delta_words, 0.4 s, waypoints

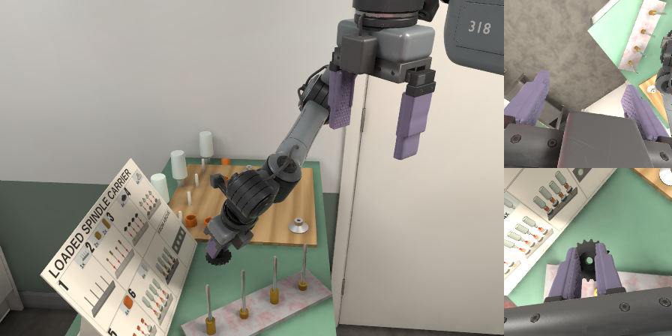R -82 577 713, -36 86 35, 70 0 71, 21. L 139 200 460, 0 100 0, -54 0 84, 94. Base. Camera 738, -1 47 88, 100 1 0

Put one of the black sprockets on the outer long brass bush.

R left 13 up 32 near 87 ccw 9 close 10 L right 0 B500500500
